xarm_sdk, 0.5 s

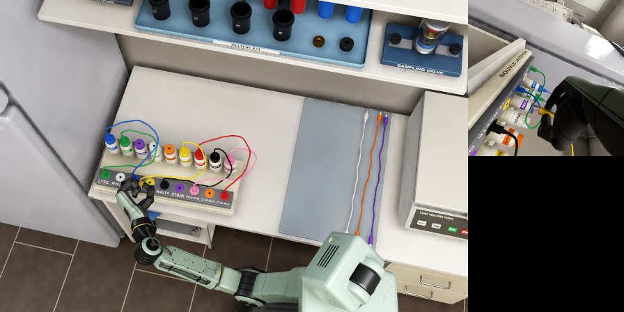R 446 573 908, 93 -27 -24, 30 95 9, 0, tips 22 42 127, 25 67 130, 8 54 75, -14 52 67. Base. Camera -177 210 2530, 41 4 -91, 6 -100 -2
arm.set_servo_cartesian([445.7, 573.1, 907.6, 158.4, 75.3, 141.7])
arm.set_gripper_position(0)
arm.move_thumb(22.3, 41.6, 126.9)
arm.move_index(25.1, 67.3, 129.9)
arm.move_middle(7.9, 54.0, 75.4)
arm.move_ring(-13.6, 52.0, 67.2)
base.move(0.0, 0.0, 0.0)

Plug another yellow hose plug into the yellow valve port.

arm.set_servo_cartesian([457.1, 572.0, 852.7, 156.9, 74.9, 140.6])
arm.move_thumb(26.2, 64.6, 114.8)
arm.move_index(29.8, 43.5, 112.9)
arm.move_middle(7.9, 54.0, 75.3)
arm.move_ring(-13.6, 52.1, 67.2)
